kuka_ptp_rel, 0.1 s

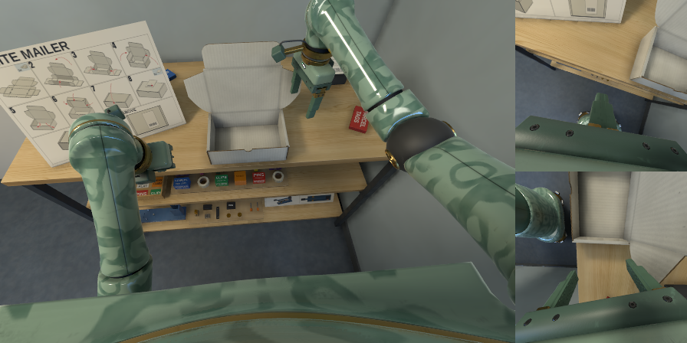R joints 60 11 -33 68 95 -142 -21, 574 -163 988, 0 6 -100, 96 26 2, 87. L joints 11 -4 -8 130 52 -148 69, 415 197 960, 41 1 -91, 10 -99 3, 0. Torso joints 386. Base. Camera 118 -6 1407, 51 -4 -86, -8 -100 0

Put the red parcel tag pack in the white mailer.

R: PTP_REL {A1 2.37, A2 3.62, A3 -3.40, A4 0.75, A5 3.50, A6 0.43, A7 -3.34}
L: PTP_REL {A1 0.01, A2 -0.16, A3 0.13, A4 0.14, A5 0.11, A6 -0.28, A7 0.00}
SET_torso({t1 -0.8})
